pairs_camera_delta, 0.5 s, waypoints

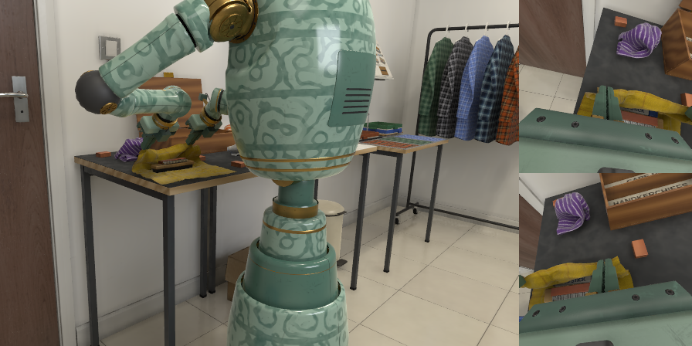R -238 -110 1391, -58 55 61, 65 -14 74, 2. L -356 -87 1264, -57 55 62, 66 -14 74, 1. Base. Camera 1094, 4 -97 -22

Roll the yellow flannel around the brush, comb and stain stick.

R: position x=+28 y=+28 z=-21 rotation rx=+9.9 ry=-1.7 rz=+10.8 grip=+1 | L: position x=+31 y=+28 z=-22 rotation rx=+9.7 ry=-2.0 rz=+10.9 grip=+1 | base forward=+0 left=+0 turn_left=+0.0
